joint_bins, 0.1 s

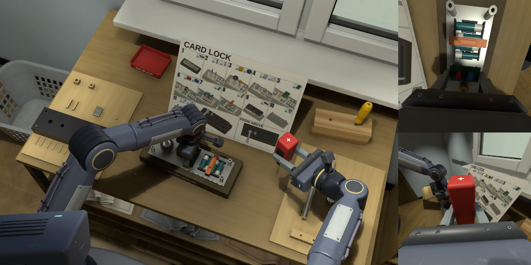R joints 60 32 46 77 33 70 -99, 544 -315 282, 43 85 -31, 89 -45 1, 42. L joints -32 59 -7 66 -13 65 -60, 544 -42 70, 0 1 -100, -100 8 0, 69. Torso joints 421. Base. Camera -81 -298 1413, 46 17 -87, 36 -93 1

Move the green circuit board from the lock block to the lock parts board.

128 128 128 128 128 128 128 74 128 127 128 127 128 130 128 138 128 128 128 128
